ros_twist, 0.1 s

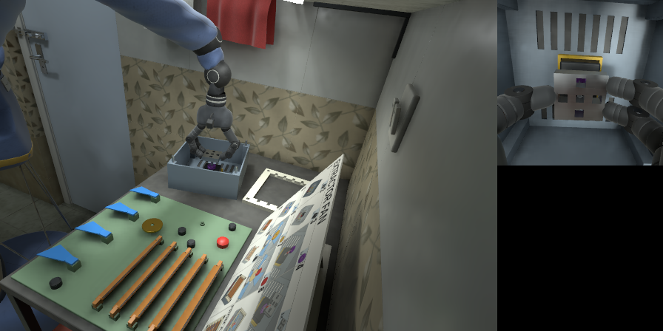R 610 -621 82, -1 1 -100, -65 76 2, 50, tips 0 -37 165, 15 36 166, -15 36 166. Base. Camera 143 -1279 521, 60 62 -50, 76 -65 11

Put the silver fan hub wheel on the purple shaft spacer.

twist: {linear: {x: 0.000, y: 0.000, z: -0.048}, angular: {x: 0.00, y: 0.00, z: 0.00}}
gripper: {position: 0.035}
thumb: {thumb_x: 0.000, thumb_y: 0.000, thumb_z: 0.000}
index: {index_x: 0.000, index_y: 0.000, index_z: 0.000}
middle: {middle_x: 0.000, middle_y: 0.000, middle_z: 0.000}
cmd_vel: {linear: {x: 0.000, y: 0.000}, angular: {z: 0.00}}
